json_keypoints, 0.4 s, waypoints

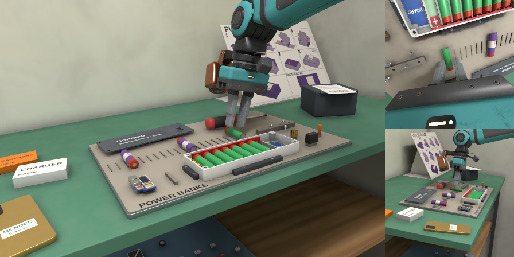R 545 15 898, 1 24 -97, 5 97 24, 22. Camera 25 431 1106, 82 -47 -32, -51 -86 -5
{"arm": {"points": [544.2, -13.7, 1014.4, 544.3, -5.8, 892.8, 546.4, 35.0, 902.8]}}

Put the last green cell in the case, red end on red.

{"arm": {"points": [544.4, -12.9, 995.7, 545.1, -5.7, 874.1, 546.7, 35.2, 883.8]}}
